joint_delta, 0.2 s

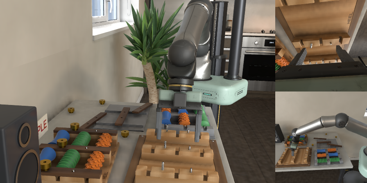R joints -27 60 -9 55 13 48 -13, 736 304 85, 27 15 -95, -50 87 0, 89. Torso joints 478. Base. Camera 1411 676 409, -77 -58 -26, -61 80 2

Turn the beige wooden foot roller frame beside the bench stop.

R497509493502511490494500 B500500500
